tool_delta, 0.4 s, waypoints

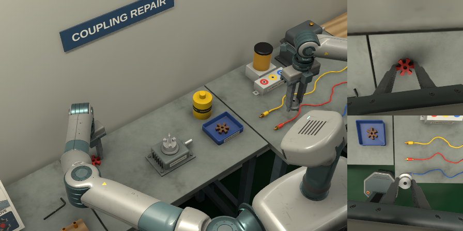R 399 1180 1180, 0 100 0, 89 0 46, 35. L -346 1378 1082, 0 100 0, 76 0 66, 53. Base. Camera 1394, -2 72 69, 100 3 0

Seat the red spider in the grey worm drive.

R500500499500500500465 L498502472500501499490 B500500500
